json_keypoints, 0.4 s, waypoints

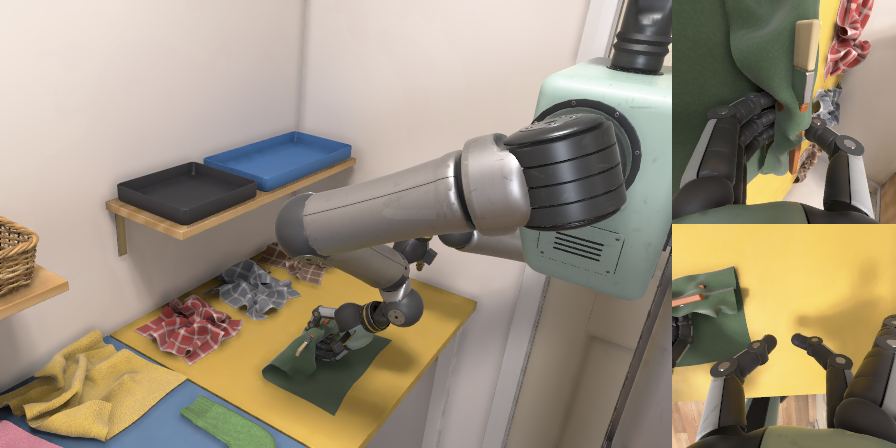R 449 -208 904, 34 0 -94, 0 -100 0, 16, tips 0 -18 145, 23 103 129, 0 16 146, -23 103 129. L 505 2 837, 77 2 -64, 64 3 77, 20, tips 0 23 145, 23 -16 147, 0 -15 147, -23 -14 147. Base. Camera -24 854 1549, 47 -79 -41, -84 -54 8
{"right": {"points": [407.3, -207.6, 1017.0, 448.7, -189.7, 904.3, 448.5, -225.8, 904.3], "thumb": [0.0, -17.6, 144.9], "index": [23.0, 102.6, 129.2], "middle": [0.0, 16.2, 146.5], "ring": [-23.0, 102.5, 129.0]}, "left": {"points": [412.5, -0.6, 913.2, 517.7, 2.7, 852.1, 491.8, 1.6, 821.0], "thumb": [0.0, 23.5, 144.5], "index": [23.0, -15.9, 146.9], "middle": [0.0, -14.7, 147.3], "ring": [-23.0, -13.9, 147.1]}, "base": [0.0, 0.0, 0.000]}

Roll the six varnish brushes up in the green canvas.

{"right": {"points": [405.6, -207.5, 1016.4, 448.6, -189.7, 904.3, 448.4, -225.9, 904.3], "thumb": [0.0, -18.2, 145.0], "index": [23.0, 103.1, 129.2], "middle": [0.0, 16.1, 146.5], "ring": [-23.0, 102.6, 128.9]}, "left": {"points": [409.7, 0.1, 917.2, 524.6, 3.6, 867.8, 479.4, 1.8, 813.3], "thumb": [0.0, 34.9, 145.2], "index": [23.0, -32.9, 146.9], "middle": [0.0, -33.6, 146.4], "ring": [-23.0, -33.1, 146.1]}, "base": [-0.3, -0.2, 0.000]}
